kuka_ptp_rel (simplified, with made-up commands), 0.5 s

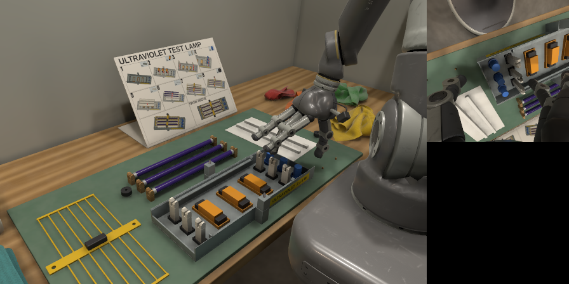R joints 63 22 16 130 4 43 -137, 361 -228 95, 12 26 -96, 39 88 28, 134, tips 0 -80 176, 30 124 157, 0 77 178, -30 124 157. Torso joints 800. Base. Camera -7 495 565, 59 -63 -50, -72 -69 1

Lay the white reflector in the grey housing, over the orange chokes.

PTP_REL {A1 -12.59, A2 11.57, A3 -4.19, A4 -21.91, A5 -18.07, A6 7.06, A7 4.88}
GRIP(99.6)
SET_thumb({thumb_x 0.0, thumb_y 10.6, thumb_z -0.4})
SET_middle({middle_x 0.0, middle_y -20.6, middle_z 0.1})
